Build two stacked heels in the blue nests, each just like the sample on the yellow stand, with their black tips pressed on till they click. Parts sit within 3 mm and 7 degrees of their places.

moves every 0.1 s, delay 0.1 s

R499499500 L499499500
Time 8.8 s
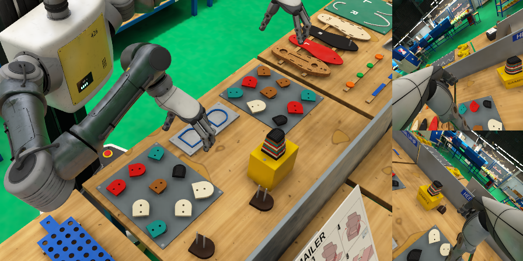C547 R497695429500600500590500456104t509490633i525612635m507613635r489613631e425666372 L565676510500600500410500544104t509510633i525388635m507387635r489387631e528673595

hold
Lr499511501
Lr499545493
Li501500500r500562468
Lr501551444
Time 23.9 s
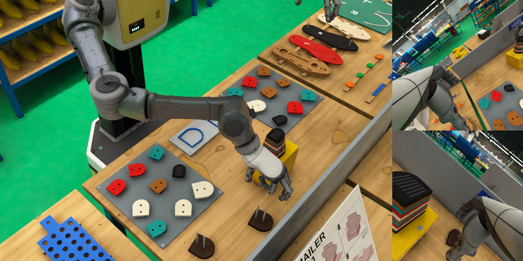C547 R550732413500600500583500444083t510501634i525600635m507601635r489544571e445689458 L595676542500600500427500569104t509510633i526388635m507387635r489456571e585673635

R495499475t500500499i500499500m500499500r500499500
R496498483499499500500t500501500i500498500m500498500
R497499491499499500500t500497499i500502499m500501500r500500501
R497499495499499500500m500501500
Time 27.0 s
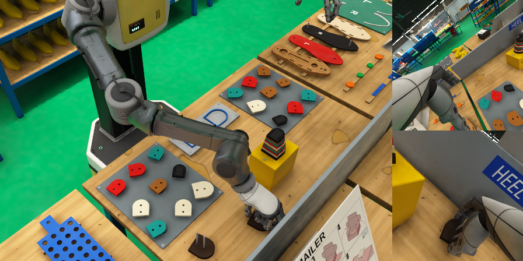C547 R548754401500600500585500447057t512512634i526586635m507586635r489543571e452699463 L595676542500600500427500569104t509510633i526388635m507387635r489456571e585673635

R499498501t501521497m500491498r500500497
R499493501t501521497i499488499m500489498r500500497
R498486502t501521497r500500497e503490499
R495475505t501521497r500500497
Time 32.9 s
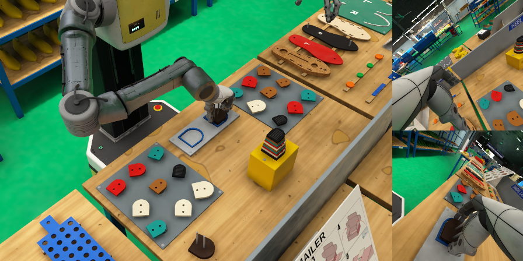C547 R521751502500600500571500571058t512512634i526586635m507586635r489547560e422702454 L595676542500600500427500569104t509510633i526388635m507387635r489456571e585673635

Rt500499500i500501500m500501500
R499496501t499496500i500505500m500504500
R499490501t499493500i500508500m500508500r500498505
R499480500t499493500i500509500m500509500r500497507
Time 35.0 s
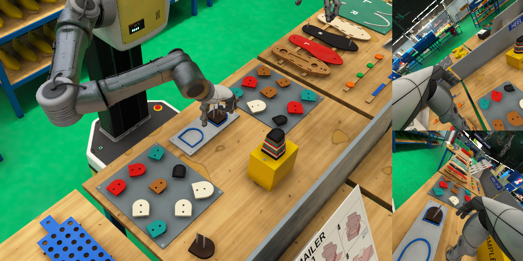C547 R518730477500600500584500555085t510500634i526601635m507601635r489544571e412688451 L595676542500600500427500569104t509510633i526388635m507387635r489456571e585673635

R493498445499516500500
R493498444499516500500
R493499444499516500500
R492499444499516500500e497496500
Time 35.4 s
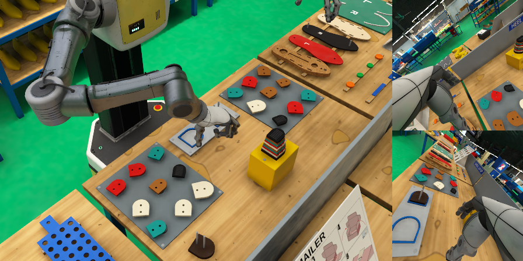C547 R516730453500600501594500534085t510500634i526601635m507601635r489544571e406687451 L595676542500600500427500569104t509510633i526388635m507387635r489456571e585673635

R492499445499516500500e499495500
R493498445499516500500
R494499445499516500500
R494498445499516500500
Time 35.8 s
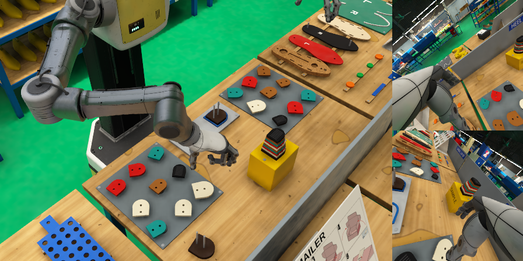C547 R512730430500600501599500512085t510500634i526601635m507601635r489544571e404685451 L594676542500600500427500569104t509510633i526388635m507387635r489456571e585673635

R493498445499516500500
R493498445499516500500
R493498445499516500500
R494499446499516500500
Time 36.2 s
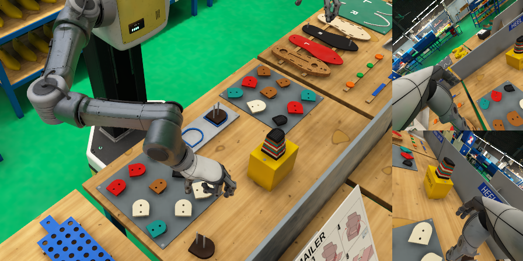C547 R510730406500600501599500489085t510500634i526601635m507601635r489544571e409686451 L594676542500600500427500569104t509510633i526388635m507387635r489456571e585673635

R495499452498516500500
R496500460498517500500
R497503472498517500500e518499501
R498505483499516500500e511501501
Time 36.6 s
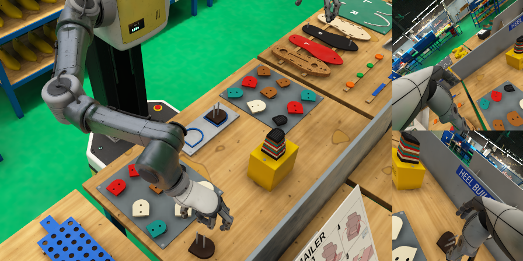C547 R507730386500600501594500467085t510500634i526601635m507601635r489544571e418686451 L595676542500600500427500569104t509510633i526388635m507387635r489456571e585673635

R500505493499513500500e505502501
R500504500499509500500
R501500502499505500500
R499500502
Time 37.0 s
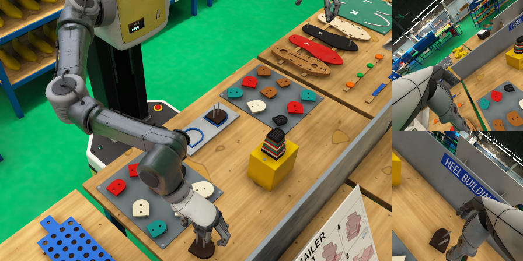C547 R507732381500600501586500450085t510500634i526601635m507601635r489544571e419685451 L594676542500600500427500569104t509510633i526388635m507387635r489456571e585672635

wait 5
R500498502
hold
hold
R499499502
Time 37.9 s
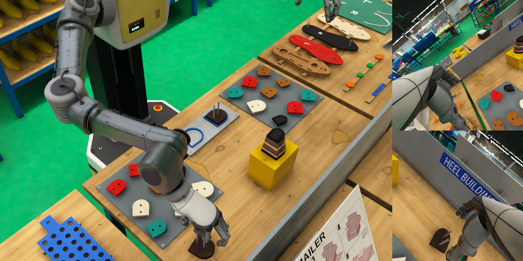C547 R507732381500600500585500448085t510500634i526601635m507601635r489544571e418686451 L594676542500600500427500569104t509510633i526388635m507387635r489456571e585672635

hold
R499505502t500502500i500498500m500498500
R499516502
R499528501t500508501i500495501m500496500r500500498
R499535501t500501500i500498500m500498500r500500501
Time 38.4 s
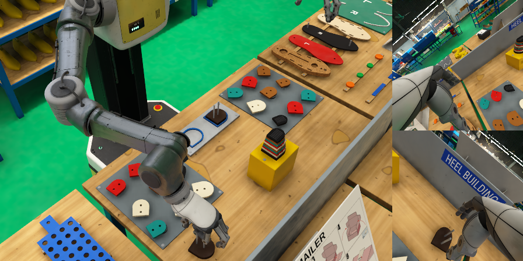C547 R507737381500600500586500448081t511502634i526599635m507599635r489544571e418687451 L594676542500600500427500569104t509510633i526388635m507387635r489456571e585672635

R499534501t500502500i500497500m500497500r500500501
R499529502t500500499
R500520502t500502500i500497500m500497500
R499513502t500503500
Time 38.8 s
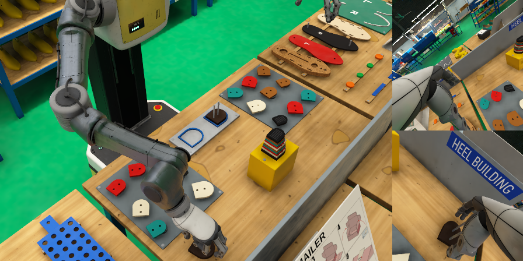C547 R507750381500600500586500448074t511505634i526596636m507596635r489544571e419694452 L594676542500600500427500569104t509510633i526388635m507387635r489456571e585672635

R500507501t501504500i500496500m500495500
R499504501i500496500m500495500
R499502502t501503500i500496500m500495500
R499500502t501504500i500496500m500495500
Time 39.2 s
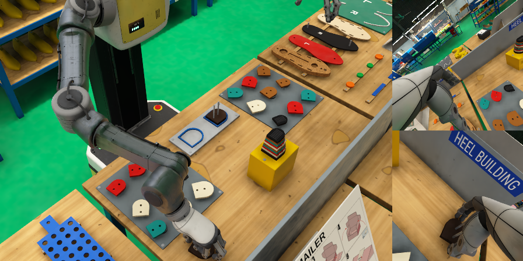C547 R507754381500600500585500448065t512509634i526591636m507591636r489544571e419697452 L594676542500600500427500569104t509510633i526388635m507387635r489456571e585672635

Ri500496500m500495500
Rt501504500i500495500m500495500
Rt500499500i500495500m500499500
Ri500495500
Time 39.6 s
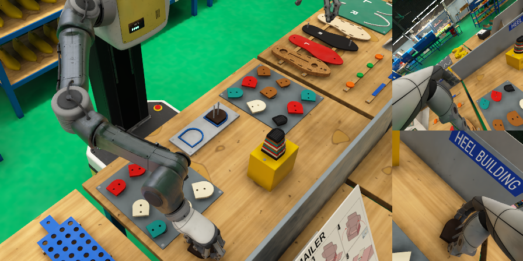C547 R507754381500600500585500448058t512512634i526586636m507586636r489544571e419697452 L594676542500600500427500569104t509510633i526388635m507387635r489456571e585672635

Rt500508500i500498500m500496499r500500499
Rt501518498i499495499m500492498r500500497
Rt502524497i499492499m500490498r500500497
R500496501t501521497r500500497
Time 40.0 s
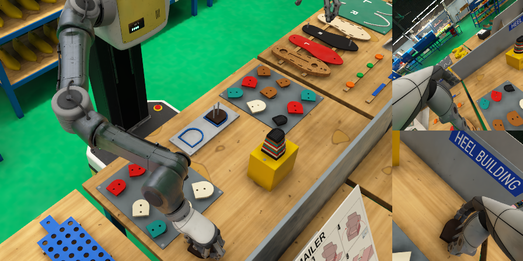C547 R507754381500600500585500448056t512513634i526585636m507585635r489544569e419697452 L594676542500600500427500569104t509510633i526388635m507387635r489456571e585672635

R500490501t501521497i499489498m500488497r500500497
R499483508t501521497r500500497e495489498
R498478520t501521497r500500497e484488496
R496479532500495500500t501522497r500501497e476491497
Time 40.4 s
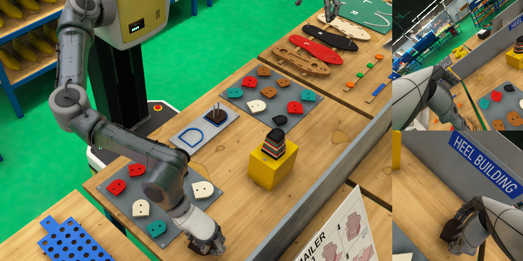C547 R507750383500600500585500448055t512513634i526584635m507585635r489544566e418695452 L595676542500600500427500569104t509510633i526388635m507387635r489456571e585673635

R496486541500487500500t501522497r500501497e474494499
R496492545500482500500t501522497r500501497
R496496547501480500500t501522497
R496496547501479500500t501522497r500501498
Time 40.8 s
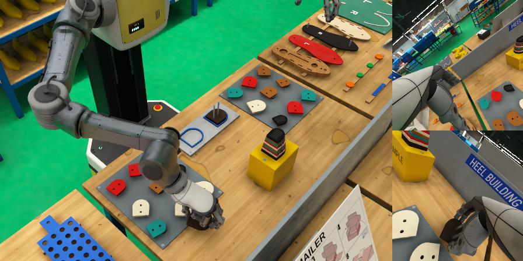C547 R506745399500600499593500464055t512513634i526584635m507585635r489545562e406691451 L594676542500600500427500569104t509510633i526388635m507387635r489456571e585673635

R496495547501479500500t501522497
R496495547501480500500t501522497r500501499
R496495547501480500500t501522497
R497496548501479500500t501522497
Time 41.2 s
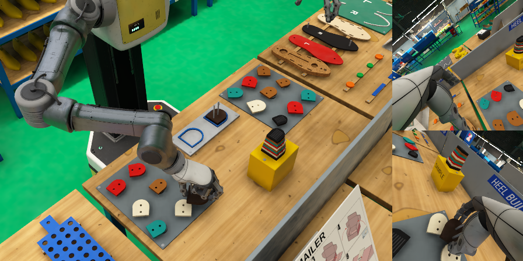C547 R504743418500600499600500492055t512513634i526584635m507585635r489546560e398690451 L594676542500600500427500569104t509510633i526388635m507387635r489456571e585673635

R497495547501479500500t501522497
R497495547501480500500t501522497
R496495547501480500500t501522497e499497500
R496496547501479500500t501522497e500498500
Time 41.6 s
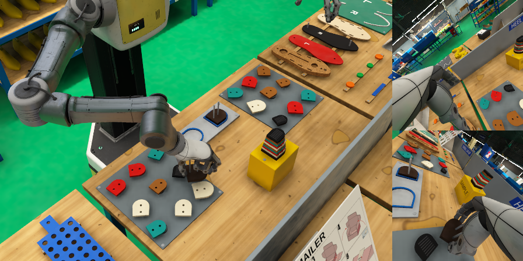C547 R503742437500600499598500521055t512513634i526584635m507585635r489546560e394689452 L594676542500600500427500569104t509510633i526388635m507387635r489456571e585673635

R496495547501479500500t501522497e505498499
R497496548501479501500t501522497
R497495547501480500500t501522497
R497495547501480500500t501522497
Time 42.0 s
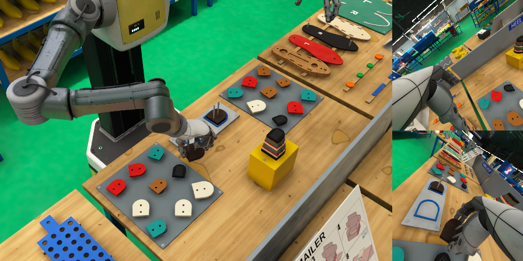C547 R501741456500600499588500548055t512513634i526584635m507585635r489546560e393688452 L594676542500600500427500569104t509510633i526388635m507387635r489456571e585673635

R496496547501480500500t501522497
R497500545500482500500t501522497
R498507540501486500500t501522497
R498512528501491500500t501522497
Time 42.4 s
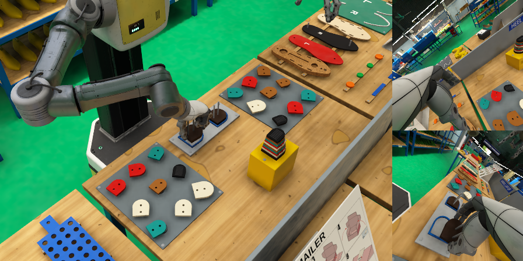C547 R500740475500600499572500569055t512513634i526584635m507585635r489546560e396689452 L594676542500600500427500569104t509510633i526388635m507387635r489456571e585673635

R499512514t501522497
R499508504t501522497
R499504501t501522497m500489498
Rt501522497
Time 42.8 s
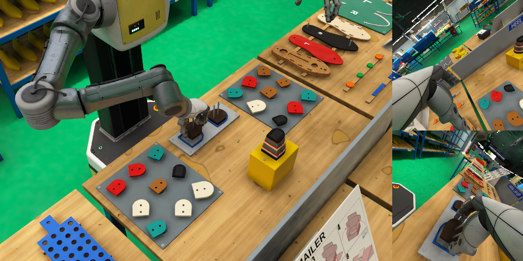C547 R500745480500600500569500573055t512513634i526584635m507585635r489546560e398692452 L595676542500600500427500569104t509510633i526388635m507387635r489456571e585673635

Rt501522497
Rt501522497
Rt501522497
Rt501522497
R500499500t501522497
Rt501522497
Rt501522497
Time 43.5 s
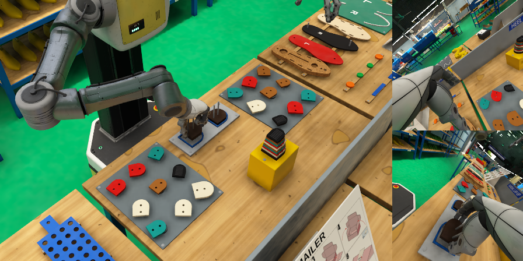C547 R500745480500600500569500573055t512513634i526584635m507585635r489546560e398692452 L595676542500600500427500569104t509510633i526388635m507387635r489456571e585673635

Rt501522497
Rt501522497
Rt501522497
Rt501522497
Rt501522497
Rt501522497
Rt501522497
R499500501t501522497
R499504500t501522497
R499508500t501522497
R499509500t501522497
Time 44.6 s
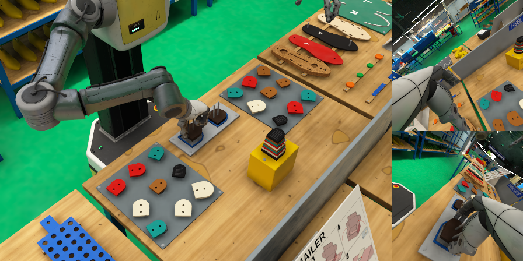C547 R500746480500600500569500573055t512513634i526584635m507585635r489546560e398693452 L595676542500600500427500569104t509510633i526388635m507387635r489456571e585673635

R499508500t501522497
R499505500t501522497
R499503501t501522497
R499501501t501522497
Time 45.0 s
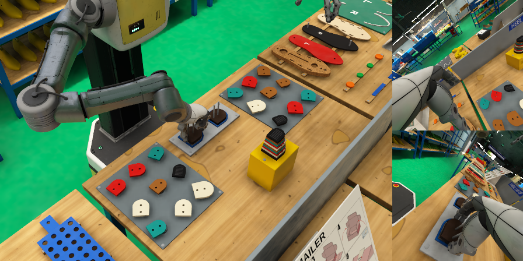C547 R500750479500600500569500573055t512513634i526584635m507585635r489546560e397695452 L595676542500600500427500569104t509510633i526388635m507387635r489456571e585673635

R499501501t501518498i499492499m500491498
Rt500507500i499497500m500496500
R499501501t500499500i500501500m500501500
hold
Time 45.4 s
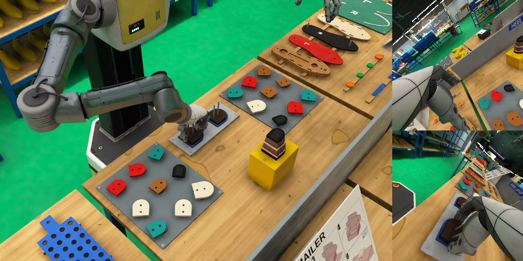C547 R500750480500600500569500573057t512512634i526585635m507585636r489546560e397695452 L595676542500600500427500569104t509510633i526388635m507387635r489456571e585673635

Ri500501500m500501500
R500499500t500500499i500501500m500501500
Rt500498500i500503500m500503500
R500493501t499494500i500507500m500507500r500499503
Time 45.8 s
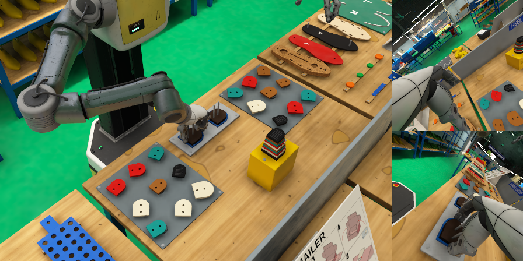C547 R500751479500600500569500573059t512511634i526587635m507587636r489546560e397695452 L594676542500600500427500569104t509510633i526388635m507387635r489456571e585673635

R499485501t499492500i500510500m500509500r500498506
R499473501t499495500m500508500r500497507
R499465501r500499506e502479498
R500463501r500500505e503478498
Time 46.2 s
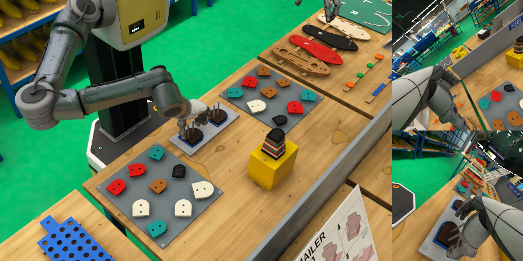C547 R500743479501600500569500573077t511504634i526597635m507597636r489544567e397693452 L594676542500600500427500569104t509510633i526388635m507387635r489456571e585673635

R500466500e504484499
R500476501r500500502
R499486501
R499495501
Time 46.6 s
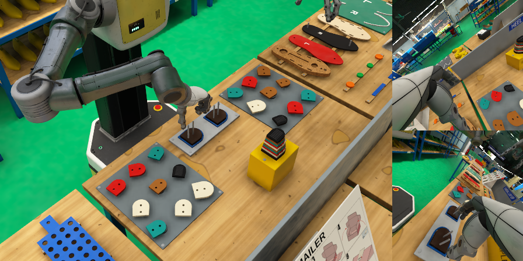C547 R500731480500600500569500573077t511504634i526597635m507598636r489544571e398685451 L594676542500600500427500569104t509510633i526388635m507387635r489456571e585673635

Ri499501500
hold
hold
R500499491t500503500i500497500m500497500 L493508497t501495501i500504501m500503500
R501499481500503500500i500498500m500498500 L487519493500501500500t501492501i500507501m500507500
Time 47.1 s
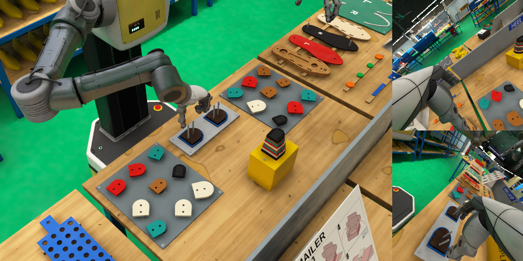C547 R500731479500600500569500573078t511504634i525598635m507598636r489544571e398685451 L595676542500600500427500569104t509510633i526388635m507387635r489456571e585673635

R502500476500512500500t500510500i500495500m500495499r500500498 L481530487500504500500t502490500i500509500m500509500
R502500476500522501500t500501500i500499500m500499500r500499500 L477537484500507500500t502490500i500510500m500510500
R502500477500528500500t500499500r500500501 L473541483500508500500t501491500i500510500m500510500
R502500477499530500500 L472543483500508500500t501496500i500504500m500505500
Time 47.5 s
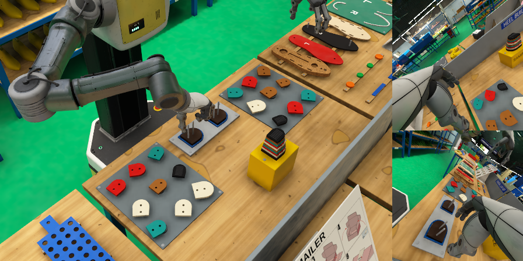C547 R501731471500600501579500561067t512510634i525594635m507594635r489544570e395684452 L588687537500600500431500572084t511498634i526399636m506397635r489456571e585679633

R502501477499530500500 L472544482500508500500t500497500i500503500m500504500
R502503477499529499500 L473544481499508500500t500495500i500500499
R502505478499530499500 L472544481499508500500t500499500m500501500
R501506478499530500500 L471545481500508500500t500498500i500501500m500502500
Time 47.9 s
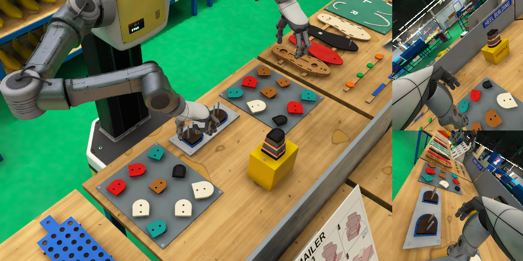C547 R502732461499600501597500523071t512507634i525594635m507595636r489544572e390683452 L577705529501600500440500580071t512492634i526405636m506404635r489456571e585691628

R502506478499529500500 L472544482500508500500t500502500m500501500
R502506478499529499500 L472544482500509501500
R502506478499530499500 L472544482500509501500
R502506478499530500500 L473544482499508500500
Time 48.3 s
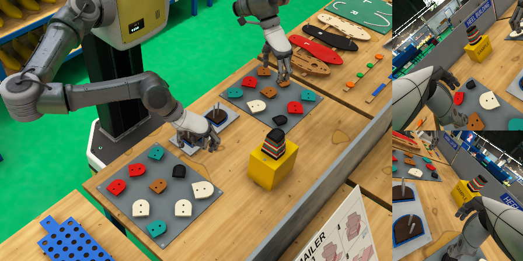C547 R503735451499600500598501482071t512507634i525594635m507595636r489544572e389686453 L565724521500600500449500586070t512492634i526406636m506405635r489456571e582703622

R503506478499530500500e515511498 L477539485499508500500
R503506479499529500500 L482533489499508500500
R503505479499529500500 L489524494500508500500
R502506479499529500500 L495515498499508500500e499505504
